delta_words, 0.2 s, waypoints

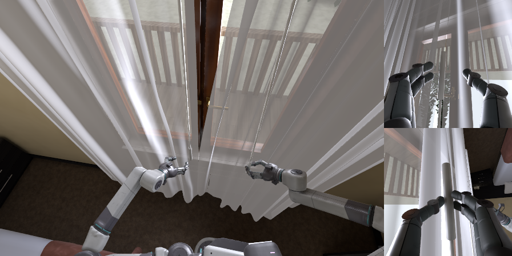R 271 1008 418, -66 57 49, -60 0 -80, 11, tips 0 -14 145, 12 14 146, -12 14 146. L -93 1009 450, 44 62 65, -82 0 57, 56, tips 0 37 146, 12 -36 147, -12 -36 147. Camera 2210, -2 83 55, 100 3 0

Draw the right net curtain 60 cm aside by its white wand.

R right 21 down 1 near 4 tipaway 0 close 11t500521489i500484493m500483493 L right 4 down 1 away 1 ccw 4 open 1t500500500i500500500m500500500
